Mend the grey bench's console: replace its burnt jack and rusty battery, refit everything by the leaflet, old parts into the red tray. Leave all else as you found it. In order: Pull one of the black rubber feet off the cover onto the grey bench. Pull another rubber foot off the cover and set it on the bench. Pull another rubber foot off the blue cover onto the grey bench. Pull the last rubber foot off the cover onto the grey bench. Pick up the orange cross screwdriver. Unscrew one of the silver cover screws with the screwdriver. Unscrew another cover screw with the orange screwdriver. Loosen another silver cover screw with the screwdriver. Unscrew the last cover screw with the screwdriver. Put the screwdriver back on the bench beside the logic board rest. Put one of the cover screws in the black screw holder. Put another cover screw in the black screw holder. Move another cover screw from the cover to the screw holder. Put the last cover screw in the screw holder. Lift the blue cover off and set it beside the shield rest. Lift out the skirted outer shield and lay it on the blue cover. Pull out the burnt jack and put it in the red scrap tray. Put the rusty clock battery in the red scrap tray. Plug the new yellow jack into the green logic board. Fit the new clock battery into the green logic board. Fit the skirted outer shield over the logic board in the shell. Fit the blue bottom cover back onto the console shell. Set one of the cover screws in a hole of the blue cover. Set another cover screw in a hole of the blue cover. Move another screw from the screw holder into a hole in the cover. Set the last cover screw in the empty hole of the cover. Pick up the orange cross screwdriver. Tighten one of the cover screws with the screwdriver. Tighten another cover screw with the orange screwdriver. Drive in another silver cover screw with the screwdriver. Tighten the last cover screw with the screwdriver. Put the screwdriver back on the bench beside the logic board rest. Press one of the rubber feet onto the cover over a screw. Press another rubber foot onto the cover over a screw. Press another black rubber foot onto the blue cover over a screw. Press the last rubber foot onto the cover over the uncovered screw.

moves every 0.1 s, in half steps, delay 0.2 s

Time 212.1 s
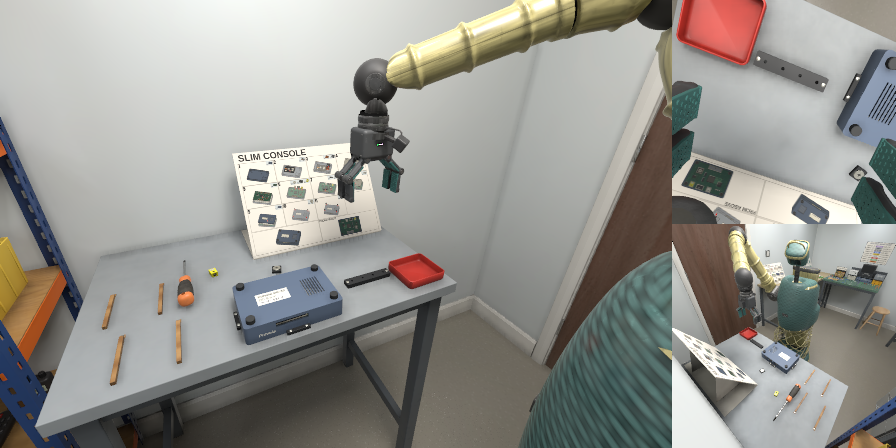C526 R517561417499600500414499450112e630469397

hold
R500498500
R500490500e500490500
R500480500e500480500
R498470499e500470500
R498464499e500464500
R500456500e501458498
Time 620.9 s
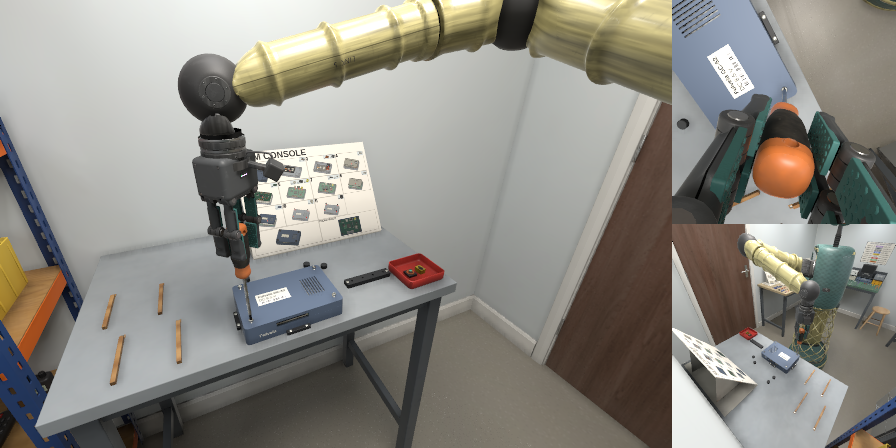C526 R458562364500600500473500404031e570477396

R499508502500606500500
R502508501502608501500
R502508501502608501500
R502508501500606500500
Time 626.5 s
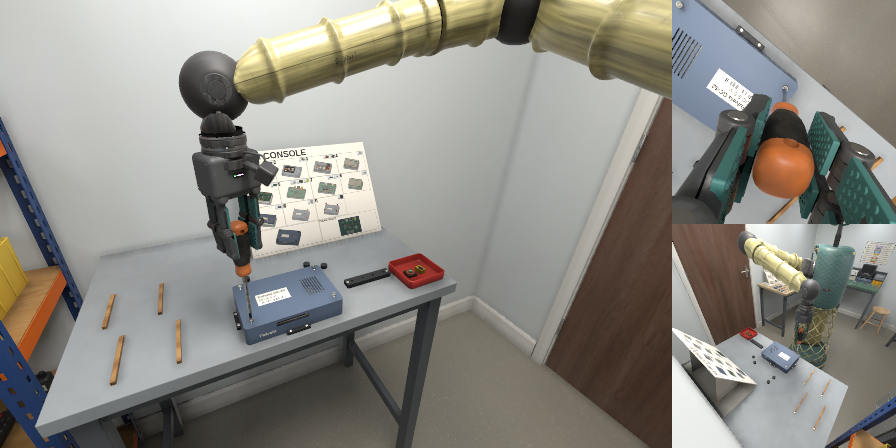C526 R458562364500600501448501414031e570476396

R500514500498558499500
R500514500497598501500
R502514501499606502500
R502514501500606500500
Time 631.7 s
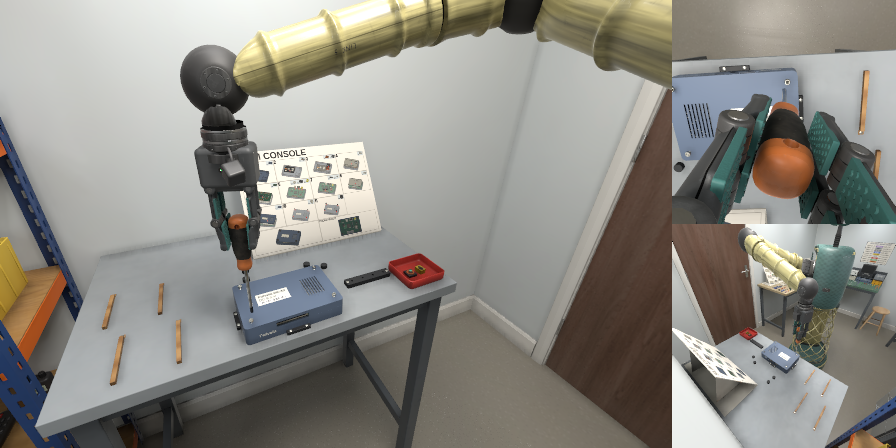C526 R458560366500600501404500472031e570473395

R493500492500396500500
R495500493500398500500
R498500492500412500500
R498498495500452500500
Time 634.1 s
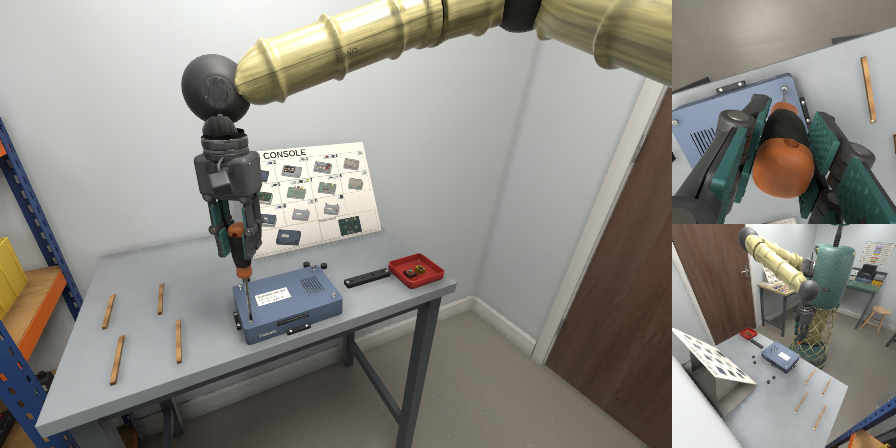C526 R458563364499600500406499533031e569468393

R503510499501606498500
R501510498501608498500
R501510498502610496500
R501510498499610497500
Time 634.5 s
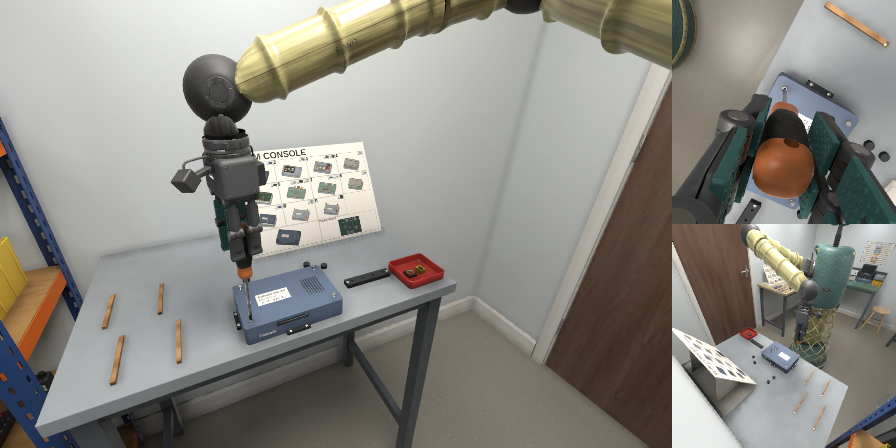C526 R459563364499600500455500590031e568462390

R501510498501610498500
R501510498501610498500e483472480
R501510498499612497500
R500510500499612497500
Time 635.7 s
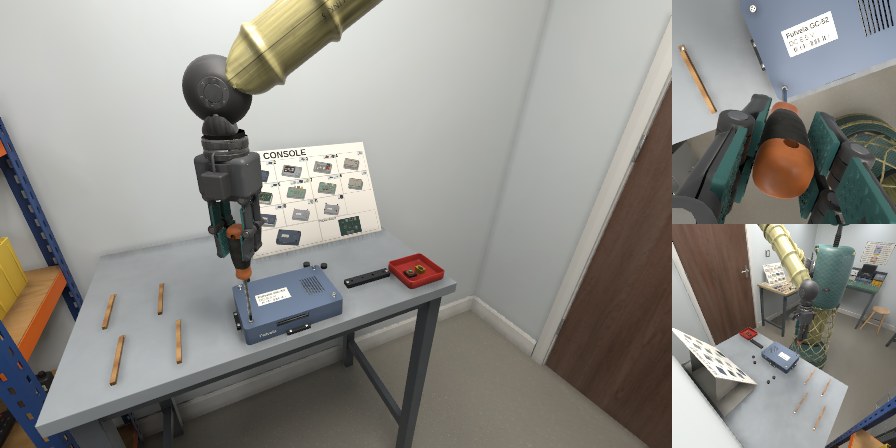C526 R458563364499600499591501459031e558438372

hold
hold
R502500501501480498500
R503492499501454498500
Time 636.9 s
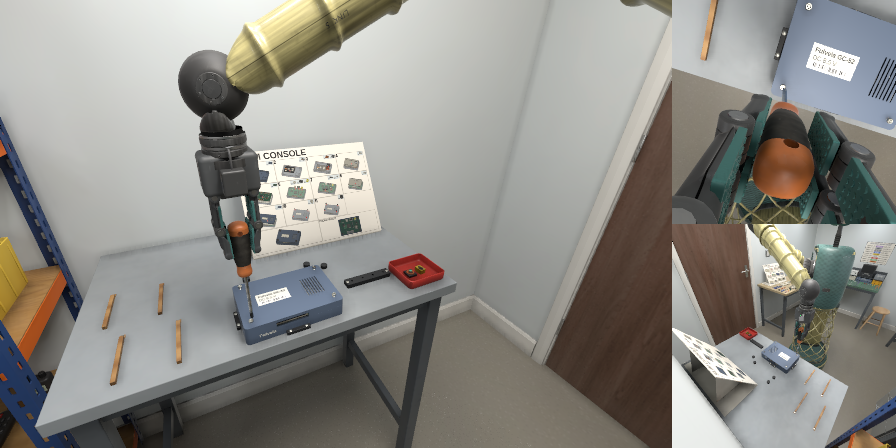C526 R459561363501600500578499562031e564453384

R500500500499392502500
R500500500499394502500
R500500500500394500500
R500500500498396499500
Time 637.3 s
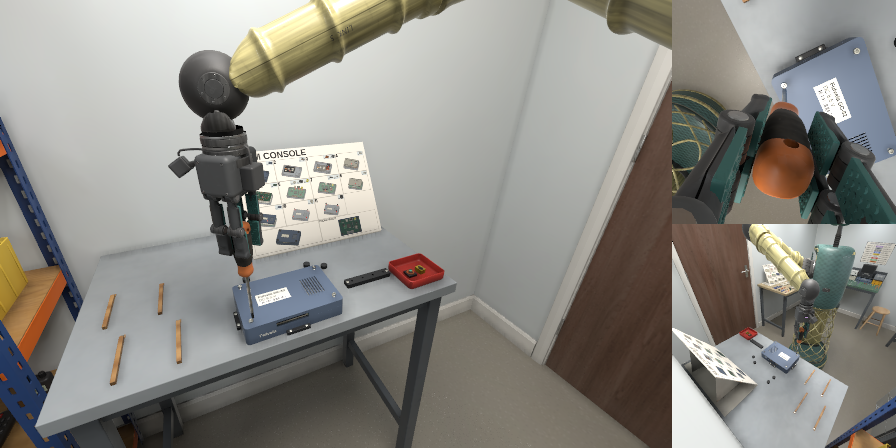C526 R459561364500600500509500600031e567460389

R500500500498396499500
R499500502500396500500
R497498501500394500500
R496500498500396500500
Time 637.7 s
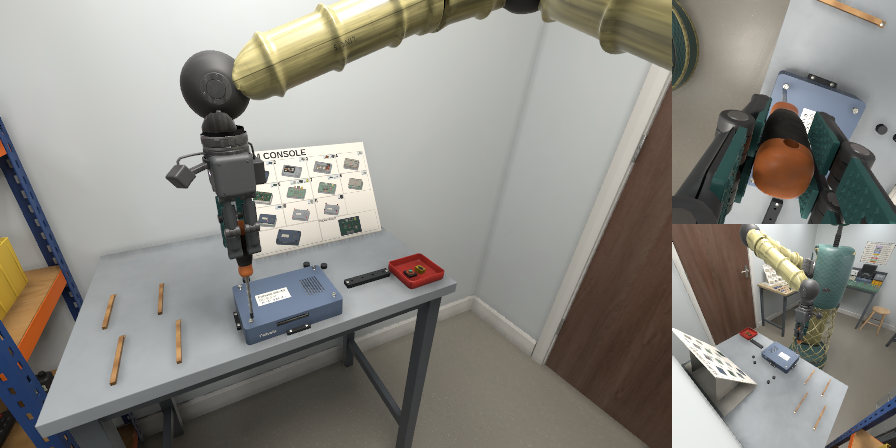C526 R459562364500600500437500577031e569467392

R498500499500396500500
R498500499500396500500
R498500499500394500500
R498498499500394500500
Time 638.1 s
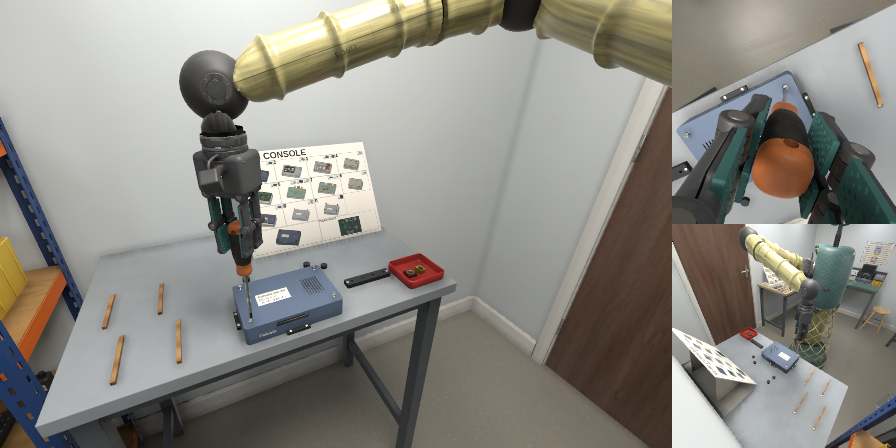C526 R458562364500600501401500510031e570472394

R499500497501396498500
R497500496500396500500
R499506497500396500500
R499512497498396499500
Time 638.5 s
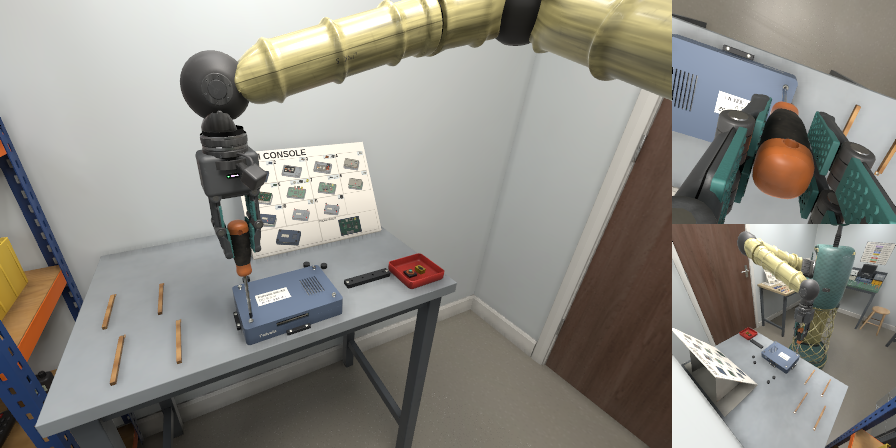C526 R458561364499600501422500437031e570476396

R498514499500422500500
R500510500500500500500
R500510500500570500500
R502510501500600500500e497492496
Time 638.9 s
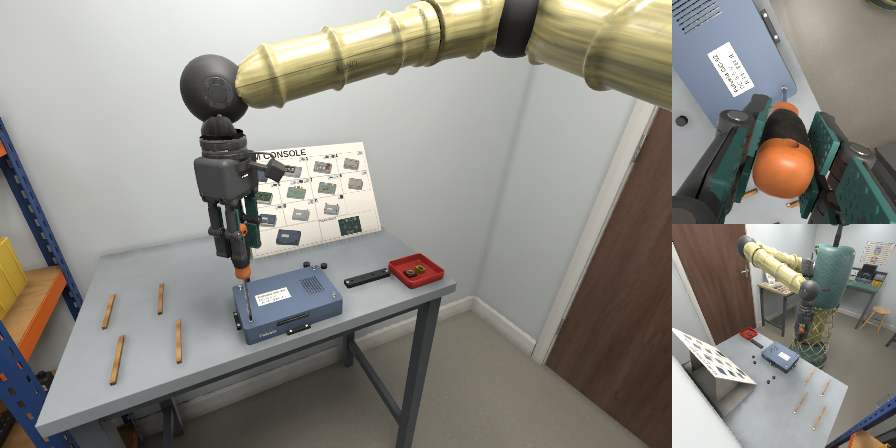C526 R458563364499600500472500404031e570479397

R502510501500606500500
R502510501500608500500
R502510501500608500500
R502510501501608498500
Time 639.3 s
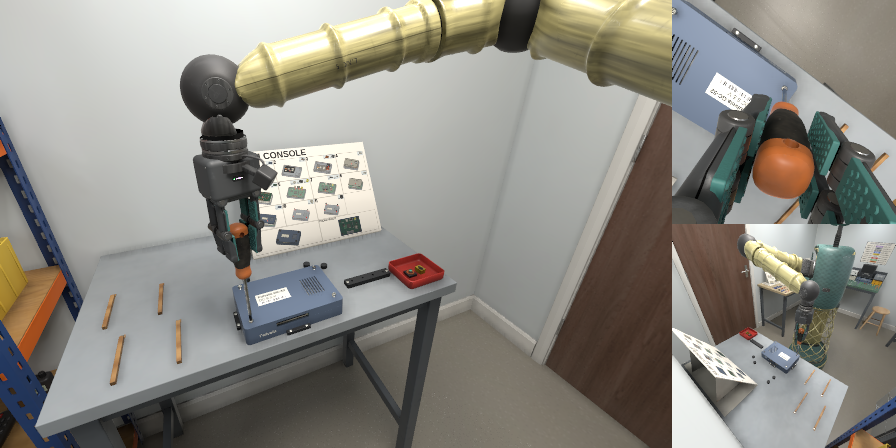C526 R458563364499600500416499445031e570476396

R502510501501606498500
R502510501501606498500
R503510499501606498500
R503510499501608498500
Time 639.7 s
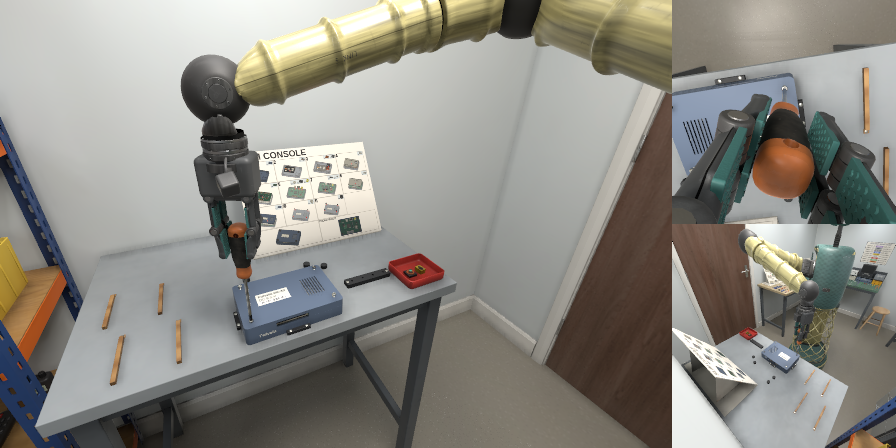C526 R458563364500600500402500520031e569471394

R503510499501608498500
R503510499501606498500e490480490
R503510499501606498500
R501510498501608498500
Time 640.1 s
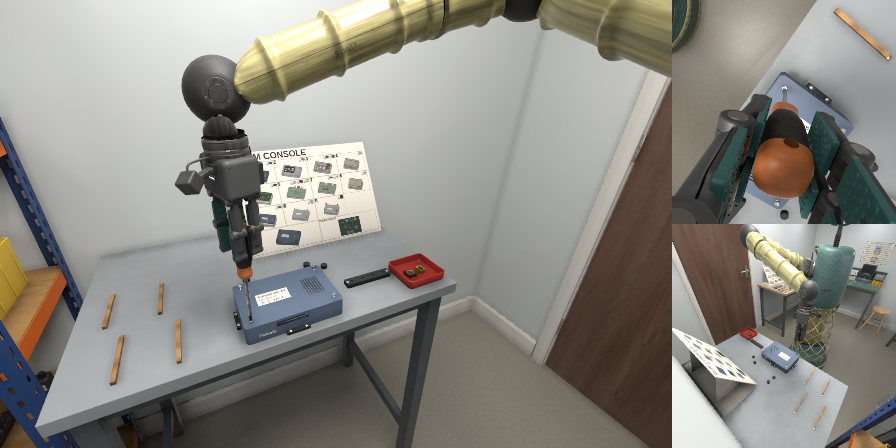C526 R459563364500600500444500583031e568466392

R501510498501610498500
R501510498501610498500
R501510498501612498500
R501510498501612498500
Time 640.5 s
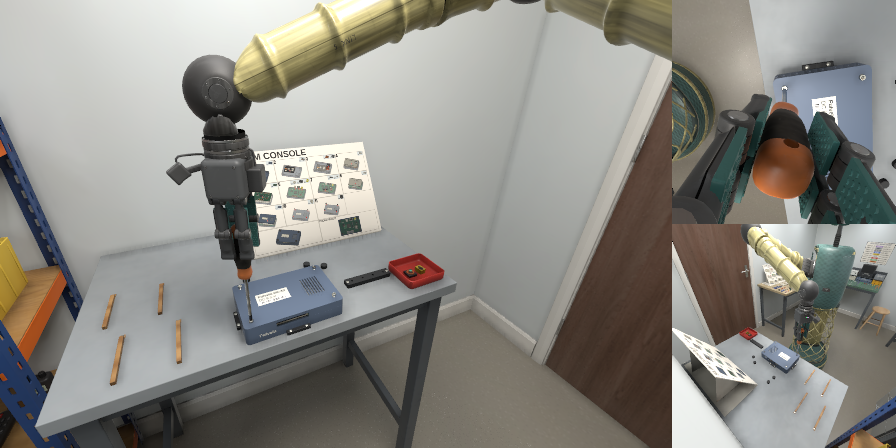C526 R459563364499600500519500598031e567459388

R501510498501612498500
R500510500499612497500
R500510500499612497500
R500510500501612498500
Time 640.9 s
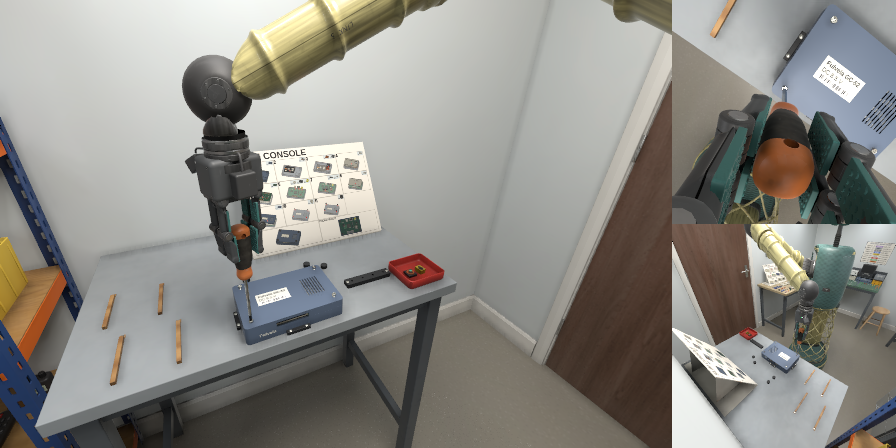C526 R458563363499600500585501553031e564451383

R500510500501614498500
R500510500501614498500
R499510502501594498500
R499510502501552498500
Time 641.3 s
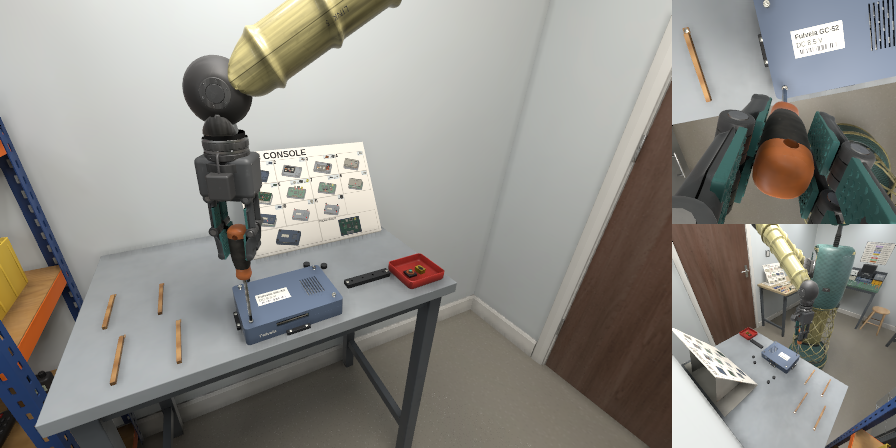C526 R458563363498600499597501475031e560442376

hold
R502510501501504498500
hold
R502504501501492498500
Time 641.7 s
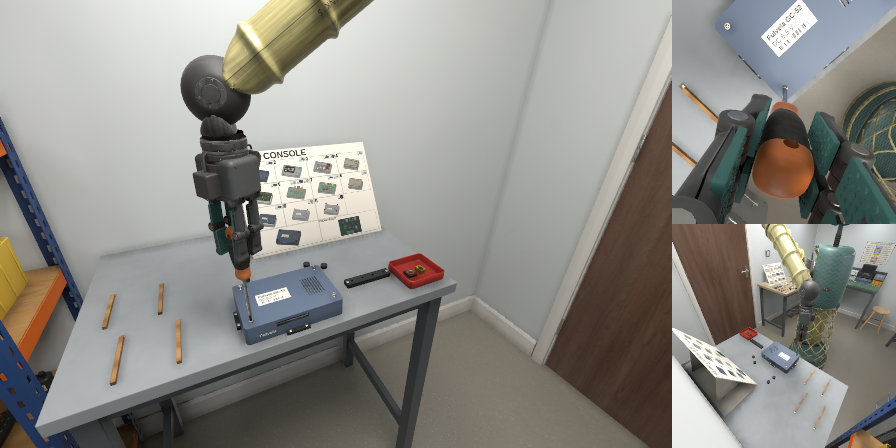C526 R458563363499600499584501445031e558439373

R502496501501472498500
R503490499499444497500
R503492499498414499500
R503496499500396500500
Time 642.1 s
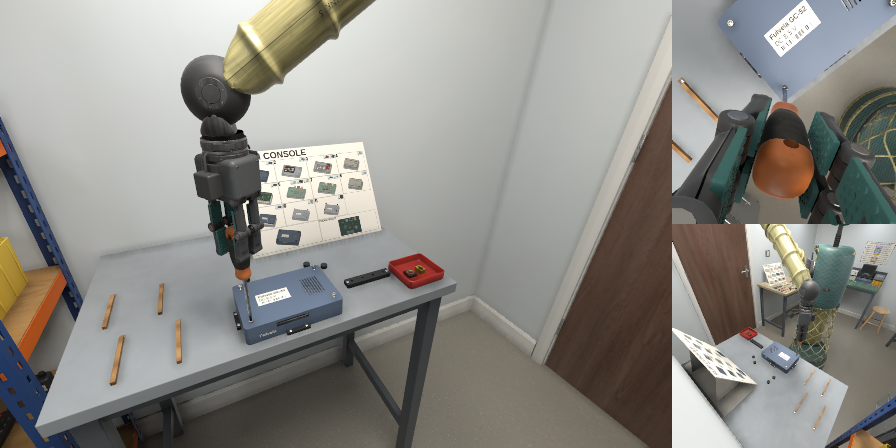C526 R458562363500600500591500458031e560442375

R502500501500390500500
R500500500498390499500
R501500498498390499500
R500498500500390500500
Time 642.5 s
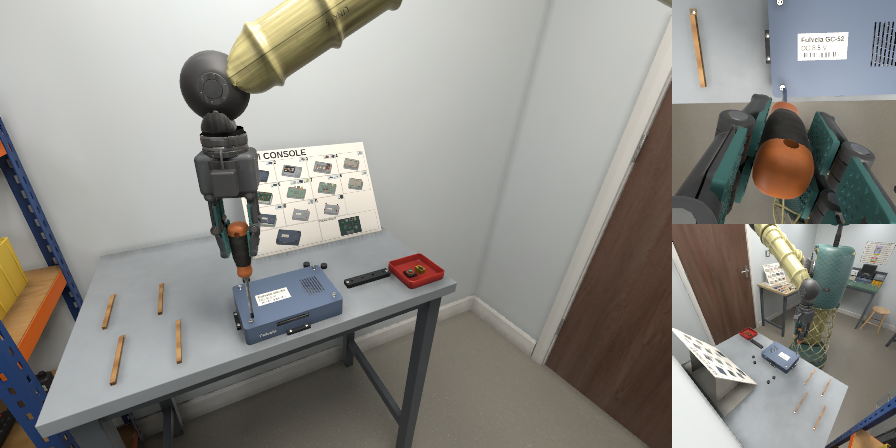C526 R459562363500600499594500533031e564451383

R500500500500390500500
R500500500498392499500
R500500500498392499500
R502500501498394499500
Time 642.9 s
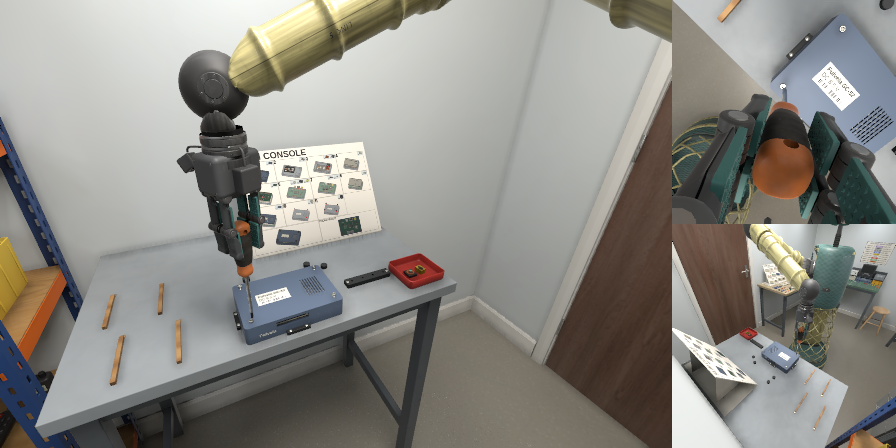C526 R459562364501600500540499591031e566459388

R500500500499396502500
R498500499499396502500
R499500502500394500500
R499500502501396498500
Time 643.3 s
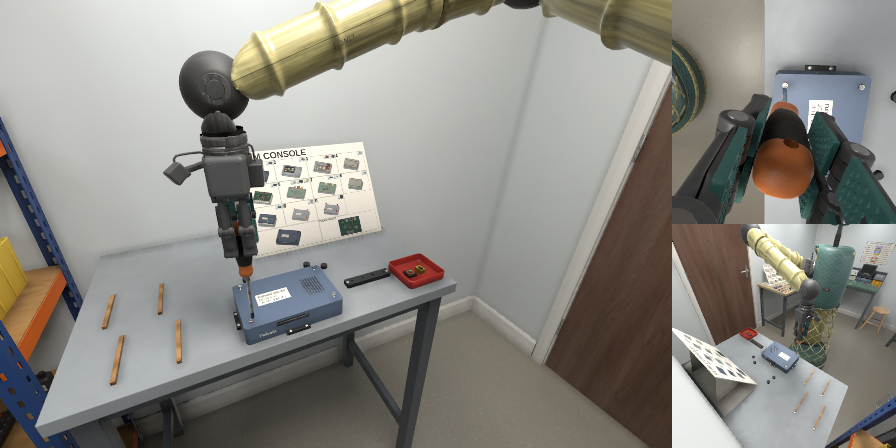C526 R459562364500600500463500593031e569465392

R498500499500396500500
R498498499498396499500
R498498499498394499500
R497500501500396500500
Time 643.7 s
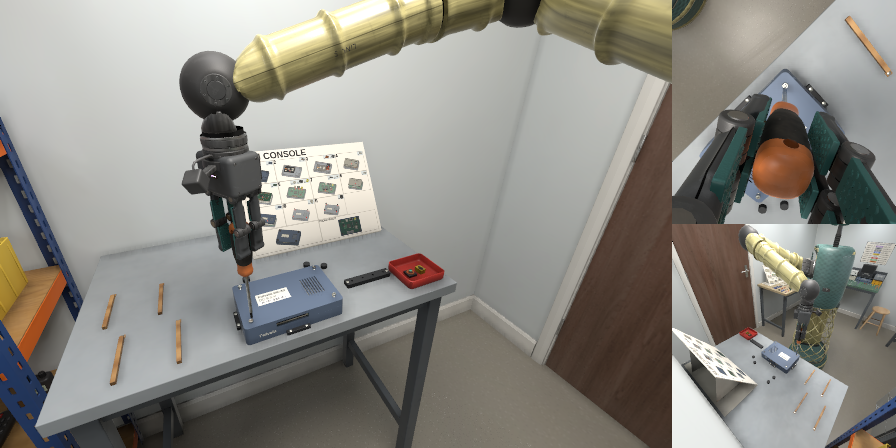C526 R459562364500600501408500540031e570471394

R496500498500396500500
R497500496500396500500
R497500496500394500500
R499502497500396500500e504528509
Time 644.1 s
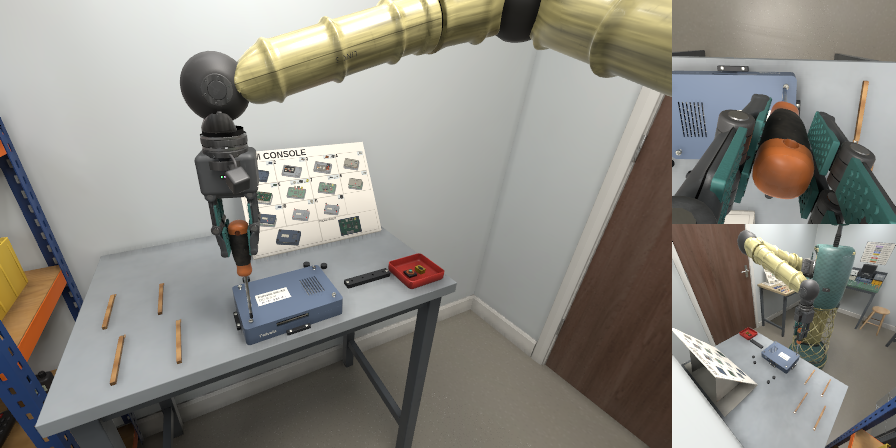C526 R458562364500600501407500464031e570475396

R499508497500396500500
R500514500500396500500
R498512499500450500500
R500510500500534500500
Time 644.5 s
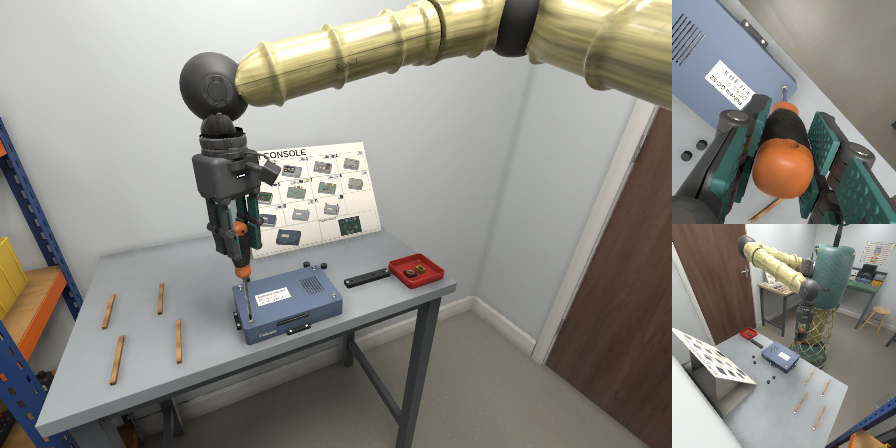C526 R458562364499600500450500413031e571480397

R500510500500588500500
R502510501500604500500
R502510501500606500500
R502510501500608500500
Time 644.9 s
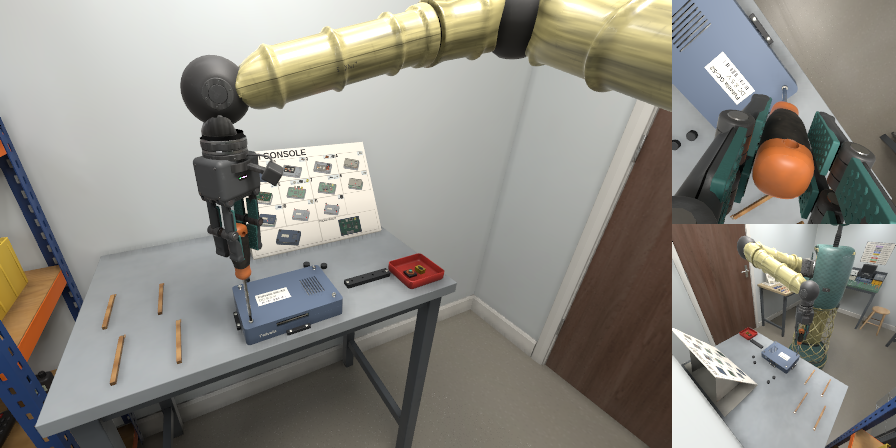C526 R458563364499600501437500422031e570478397

R502510501500608500500e494486494
R502510501501606498500e494488494
R503510499501606498500
R503510499501606498500
